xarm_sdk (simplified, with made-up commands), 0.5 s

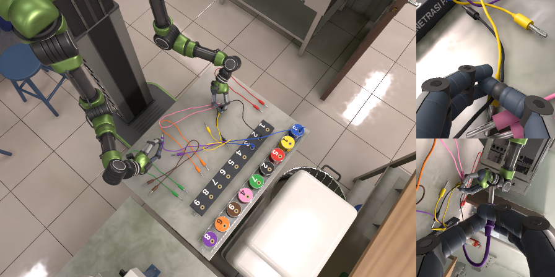R 450 -188 184, -10 97 -23, -45 16 88, 0, tips 0 -8 143, 12 -1 143, -12 14 148. L 504 158 24, 59 -56 -58, -80 -50 -33, 0, tips 0 0 142, 12 -1 145, -12 -2 145. Base. Camera 855 -362 1369, -21 26 -94, 76 65 1
right.set_servo_cartesian([449.7, -187.9, 184.0, 104.8, 24.9, -167.6])
right.set_gripper_position(0)
right.move_thumb(0.0, -7.6, 143.3)
right.move_index(11.5, -0.5, 143.2)
right.move_middle(-11.5, 14.4, 147.7)
left.set_servo_cartesian([504.4, 158.1, 24.5, -149.9, -48.1, -81.1])
left.set_gripper_position(0)
left.move_thumb(0.0, 0.4, 141.5)
left.move_index(11.5, -1.0, 144.6)
left.move_middle(-11.5, -1.5, 145.0)
base.move(0.0, 0.0, 0.0)

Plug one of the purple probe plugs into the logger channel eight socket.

right.set_servo_cartesian([464.1, -128.0, 279.7, 72.4, 20.6, -176.1])
right.move_thumb(0.0, 10.0, 133.9)
right.move_index(11.5, -10.5, 138.4)
right.move_middle(-11.5, -8.5, 137.1)
left.set_servo_cartesian([504.4, 158.3, 24.2, -150.0, -48.2, -81.1])
left.move_thumb(0.0, -15.5, 132.0)
left.move_index(11.5, 13.8, 136.4)
left.move_middle(-11.5, 14.8, 135.7)
base.move(0.2, -0.1, 0.0)
